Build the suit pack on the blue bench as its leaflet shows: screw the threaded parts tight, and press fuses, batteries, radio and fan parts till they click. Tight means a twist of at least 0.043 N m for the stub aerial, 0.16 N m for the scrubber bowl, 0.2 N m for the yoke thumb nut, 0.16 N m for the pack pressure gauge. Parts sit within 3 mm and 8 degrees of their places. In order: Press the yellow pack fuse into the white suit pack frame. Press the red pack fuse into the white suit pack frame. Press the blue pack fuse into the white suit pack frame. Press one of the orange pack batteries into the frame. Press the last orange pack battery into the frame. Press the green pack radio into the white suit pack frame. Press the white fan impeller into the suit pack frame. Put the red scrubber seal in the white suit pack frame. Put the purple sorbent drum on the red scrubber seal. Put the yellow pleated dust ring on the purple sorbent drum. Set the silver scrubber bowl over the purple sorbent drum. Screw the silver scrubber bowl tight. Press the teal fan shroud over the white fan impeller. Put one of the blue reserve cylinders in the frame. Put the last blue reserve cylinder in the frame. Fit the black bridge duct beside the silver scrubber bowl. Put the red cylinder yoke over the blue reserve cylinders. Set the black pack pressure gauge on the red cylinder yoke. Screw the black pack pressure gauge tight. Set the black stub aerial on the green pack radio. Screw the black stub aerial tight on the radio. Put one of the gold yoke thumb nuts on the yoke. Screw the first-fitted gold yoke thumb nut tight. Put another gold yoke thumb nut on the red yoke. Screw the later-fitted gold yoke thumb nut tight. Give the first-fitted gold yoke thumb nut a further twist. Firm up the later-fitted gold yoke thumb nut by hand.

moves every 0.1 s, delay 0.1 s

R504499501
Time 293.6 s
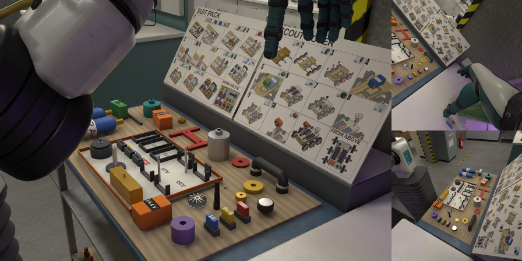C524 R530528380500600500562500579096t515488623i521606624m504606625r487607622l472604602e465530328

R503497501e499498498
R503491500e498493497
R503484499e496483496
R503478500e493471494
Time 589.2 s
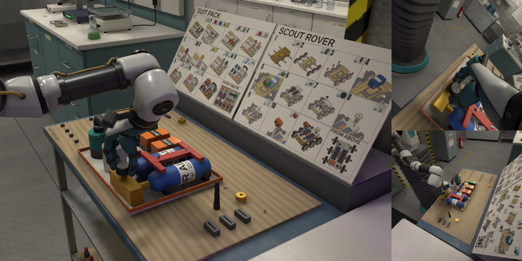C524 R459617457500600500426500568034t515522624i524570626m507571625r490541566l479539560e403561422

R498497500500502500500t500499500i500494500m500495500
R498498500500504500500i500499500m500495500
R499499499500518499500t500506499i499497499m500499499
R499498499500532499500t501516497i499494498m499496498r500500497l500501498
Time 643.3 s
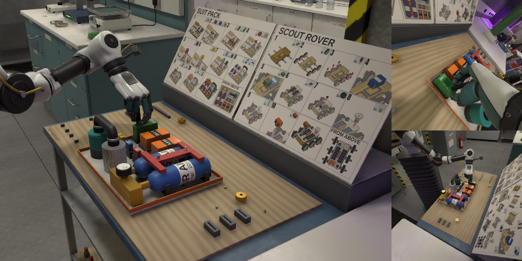C524 R459617527499600500589501454023t515528625i524565625m506566625r490542559l478540554e388582475

R498499499500450500500m500499500l500500503
R499499500500450500500r500499505l500500502
R499499499500450499500r500500502
R499498499501450500500r500500502l501500501
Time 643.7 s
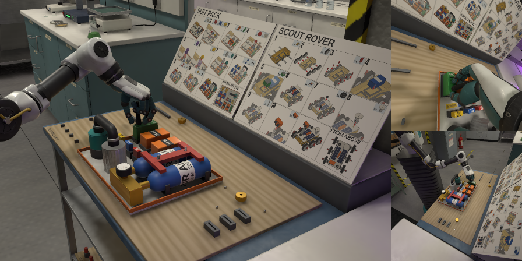C524 R459617526500600500599501516022t515528625i524565625m506565625r490540565l478540557e386589463

R499498500501450500500l501500501
R499498500500450500500
R499499500500449500500l500499501
R499499500500450501500
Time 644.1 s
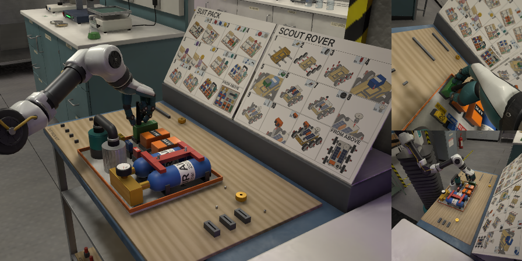C524 R458617526501600499562500579022t515528625i524565625m506565625r490540566l479540559e396590447

R499498500500450501500
R499498500500449501500
R499498499500449502500
R500498499500450502500
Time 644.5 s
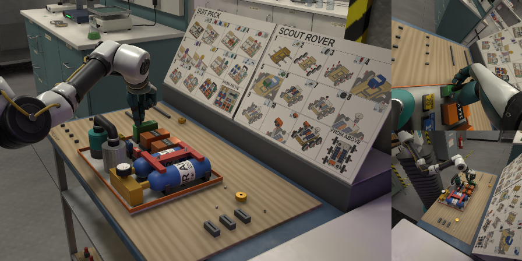C524 R458617526501600499492501600022t515528625i524565625m506565625r490540566l478539559e411582442

R500498500500450501500
R499498500500450501500
R498497500500454501500
R498497500500459501500
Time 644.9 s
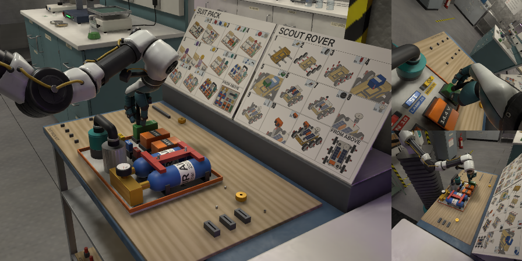C524 R459617526501600500427500569022t515528625i524565625m506565625r490540566l478539559e419572457

R498497499499468501500
R497497499499482500500
hold
hold
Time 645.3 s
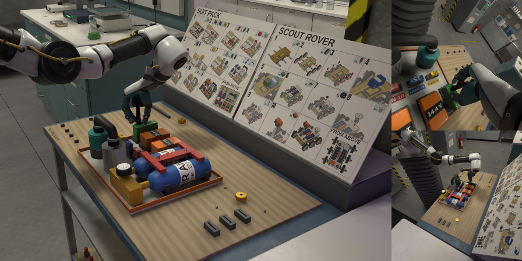C524 R459617527500600500407500537022t515528625i524565625m506565625r490540566l478539559e420561473

hold
hold
R499498500500501500500t500505500i500496500m500497500
Rt500506500i500495500m500496500
